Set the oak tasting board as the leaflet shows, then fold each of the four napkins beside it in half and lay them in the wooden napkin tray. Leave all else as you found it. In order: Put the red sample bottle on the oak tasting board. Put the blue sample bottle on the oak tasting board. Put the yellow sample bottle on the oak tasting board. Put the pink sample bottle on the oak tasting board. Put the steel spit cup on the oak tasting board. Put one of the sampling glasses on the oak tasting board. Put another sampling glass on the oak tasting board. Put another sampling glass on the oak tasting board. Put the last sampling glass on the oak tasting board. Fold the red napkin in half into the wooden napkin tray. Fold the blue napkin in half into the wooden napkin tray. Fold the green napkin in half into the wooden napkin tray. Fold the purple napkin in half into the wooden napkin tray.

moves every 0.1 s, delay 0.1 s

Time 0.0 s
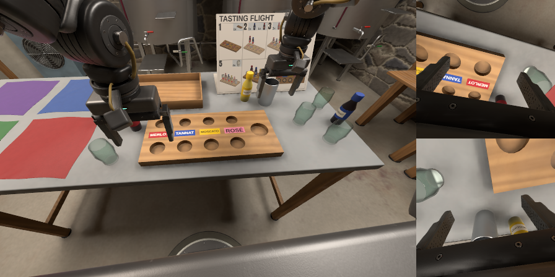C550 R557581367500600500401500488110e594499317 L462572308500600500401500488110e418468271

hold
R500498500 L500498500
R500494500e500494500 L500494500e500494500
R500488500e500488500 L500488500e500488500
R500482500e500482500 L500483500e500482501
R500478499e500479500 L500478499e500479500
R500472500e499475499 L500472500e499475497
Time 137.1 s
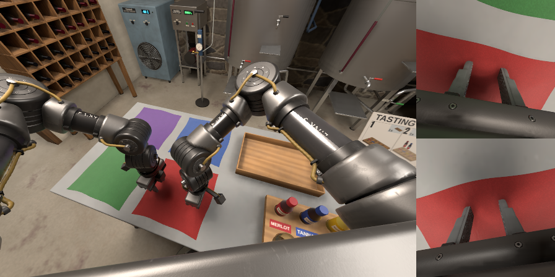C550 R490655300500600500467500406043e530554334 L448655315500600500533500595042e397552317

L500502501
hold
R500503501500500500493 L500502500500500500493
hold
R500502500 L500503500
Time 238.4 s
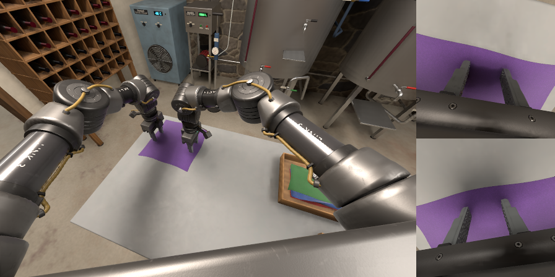C550 R481653363500600500466500406050e528559332 L434653380500600500534500594050e423559323

R500501500 L500501500
R500502500 L500502500
R500503499 L500503500
R500503499 L500503500
R500503500 L500503500
R500503500 L500503500
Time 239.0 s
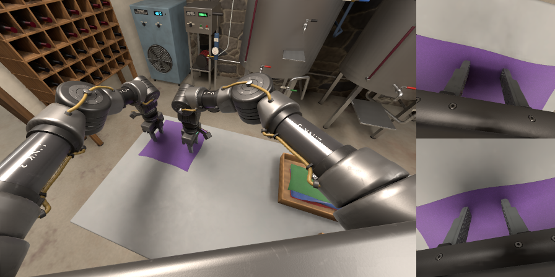C550 R481654362500600500466500406050e528560332 L434654380500600500534500594050e424560323

R500503500 L500503500
R500503500
R500504500
R500504499500500500490 L500504500500500500490
R500503499500500500490 L500504500500500500490
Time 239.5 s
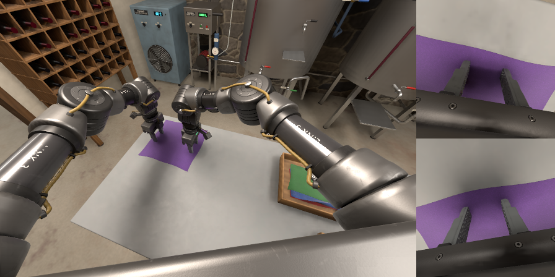C550 R481654363500600500466500406050e528561333 L434654380500600500534500594050e424561323

L500504500500500500490
R501503501500500500503 L500503500500500500497
R501503501500500500496 L500503500500500500495
L500504500
hold
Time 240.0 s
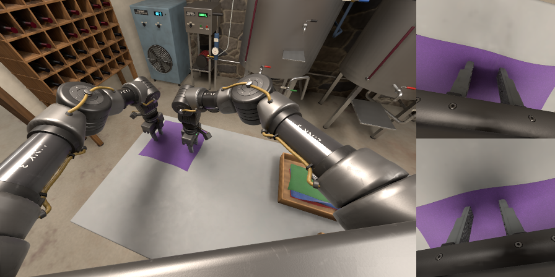C550 R481654363500600500466500406039e528560333 L434654380499600500534500594037e424560323

hold
R501504501500500500490 L501503501500500499492
R501504501500500500490
R501503501500500500495 L500503501500500500493
L500504501
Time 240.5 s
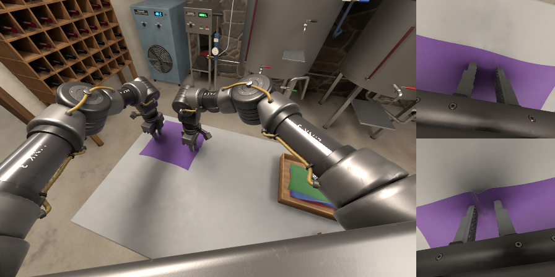C550 R481654363500600500466500406029e528560333 L434654380500600500534500594024e424560323

hold
R500501501 L500501501
hold
hold
L500501501500500500503
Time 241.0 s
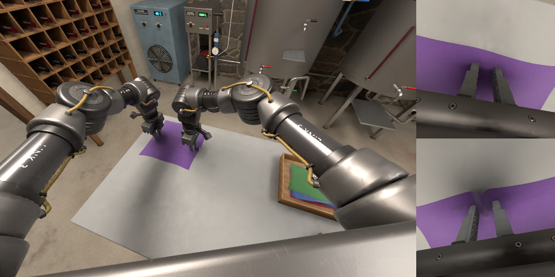C550 R481654362500600500466500406024e528560333 L434654380500600500534500594023e424560323

hold
hold
L500500500500500500496
L500498501500500500525
L500497501
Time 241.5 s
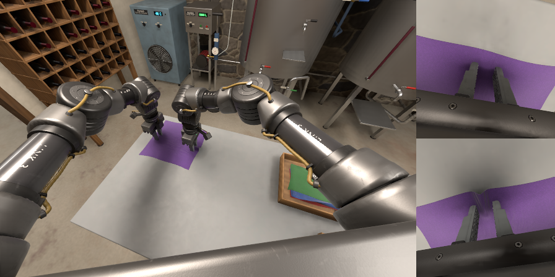C550 R481654362500600500466500406024e528560333 L434654380500600500534500594026e424560323

L501497502
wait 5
L500500500
hold
hold
hold
hold
R500502501 L500502500
R500503501 L500504500
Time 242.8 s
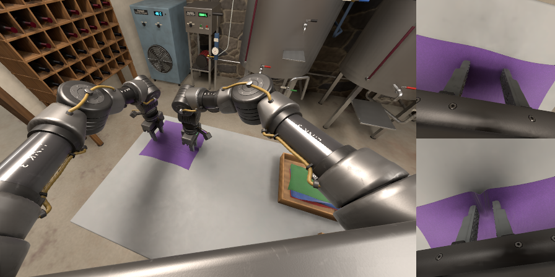C550 R481654362500600500466500406024e528560333 L434653380500600500534500594051e425560323

L500505500
R500504501 L500505501
L500506501
L500506501
hold
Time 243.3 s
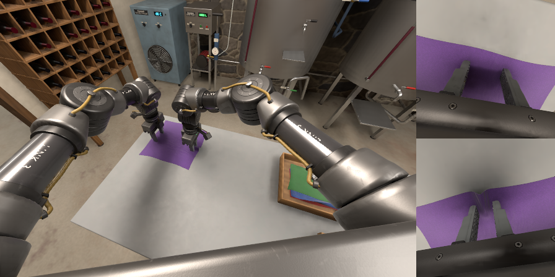C550 R481654363500600500466500406024e528561333 L434654381499600500534500594051e425561324

hold
R500505501
hold
L500505501
L500505501500500500492
R500504501
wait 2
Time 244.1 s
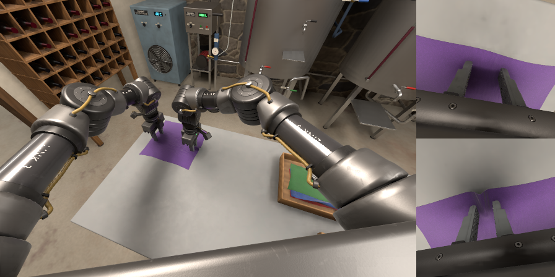C550 R481654363500600500466500406024e528561333 L434654381499600500534500594044e425561324

R500505501 L500505501500500500495
hold
L500505500500500500493
R500504501
L500506501500500500494
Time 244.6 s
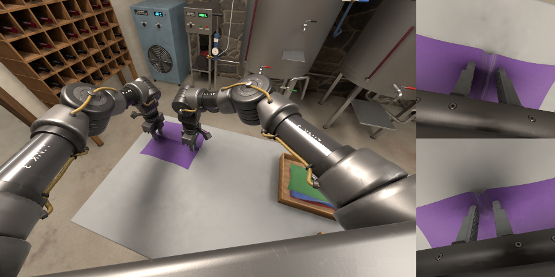C550 R481654363500600500466500406024e528561333 L434654381499600500534500594034e425561324

hold
R500505501 L500505501500500500492
hold
R500505501500500500492 L500505501500500500493
hold
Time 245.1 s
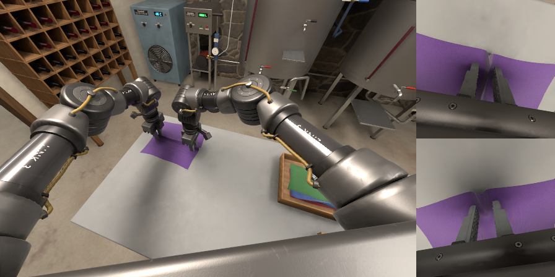C550 R481654363500600500466500406024e528561333 L434654381499600500534500594018e425561324

R500504501
hold
R500501502 L500501502
hold
L500502501500500500503
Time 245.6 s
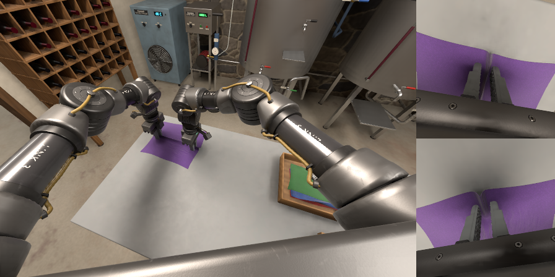C550 R481654363500600500466500406016e528561333 L434654380499600500534500594016e425561323

R500501501500500500503
hold
L500502501500500500496
R500502500500500500496
R500503500 L500503500
